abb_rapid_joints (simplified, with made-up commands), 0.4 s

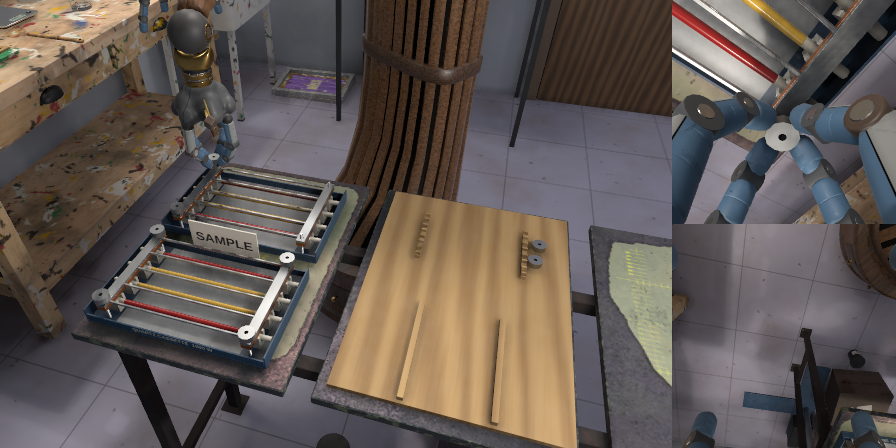R joints 84 65 -101 133 64 -100 -41, 462 -353 236, 0 0 -100, 0 100 0, 195, tips 0 -110 179, 109 0 179, 0 109 179, -109 0 179. L joints -54 88 129 93 -84 -51 163, 636 77 77, 0 0 -100, 91 42 0, 21, tips 0 20 178, 22 0 178, -1 -21 178, -19 1 178. Torso joints 489. Camera 1049 1027 730, -48 -59 -65, -77 63 -1
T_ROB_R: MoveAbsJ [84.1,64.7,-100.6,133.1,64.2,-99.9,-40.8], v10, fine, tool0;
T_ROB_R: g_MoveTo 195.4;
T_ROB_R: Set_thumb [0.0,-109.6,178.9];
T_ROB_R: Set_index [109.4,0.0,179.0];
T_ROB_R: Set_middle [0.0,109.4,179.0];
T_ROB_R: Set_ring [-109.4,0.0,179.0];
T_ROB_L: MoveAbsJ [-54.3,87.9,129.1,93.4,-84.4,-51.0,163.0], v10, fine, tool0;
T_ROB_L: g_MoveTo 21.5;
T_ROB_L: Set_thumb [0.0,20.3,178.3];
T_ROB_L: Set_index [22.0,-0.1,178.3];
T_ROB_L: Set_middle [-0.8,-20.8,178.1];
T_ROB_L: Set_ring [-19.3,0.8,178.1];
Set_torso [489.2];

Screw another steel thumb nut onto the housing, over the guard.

T_ROB_L: MoveAbsJ [-54.6,87.9,129.1,93.5,-84.3,-51.0,163.1], v10, fine, tool0;
T_ROB_L: g_MoveTo 6.5;
T_ROB_L: Set_thumb [1.0,7.2,171.2];
T_ROB_L: Set_index [1.4,-0.6,167.0];
T_ROB_L: Set_middle [-1.6,-0.7,167.0];
T_ROB_L: Set_ring [-0.9,0.7,167.8];
